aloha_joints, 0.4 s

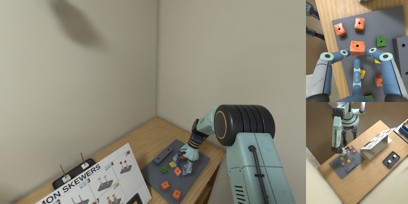R joints 16 44 87 23 62 -23, 504 -59 78, -16 38 -91, 98 -8 -20, 26, tips 0 -24 146, 21 13 146, -11 7 142. Torso joints 317. Base. Camera 58 191 738, 87 -19 -47, -21 -98 0
[0.271, 0.765, 1.526, 0.393, 1.083, -0.397, 0.18, 0.000, -0.024, 0.146, 0.021, 0.013, 0.146, -0.011, 0.007, 0.142, 0.317, 0.000, 0.000, 0.000]

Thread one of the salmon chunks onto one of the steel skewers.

[0.293, 0.839, 1.533, 0.393, 1.027, -0.398, 0.08, 0.000, -0.016, 0.143, 0.014, 0.003, 0.141, -0.011, 0.007, 0.141, 0.317, 0.000, 0.000, 0.000]
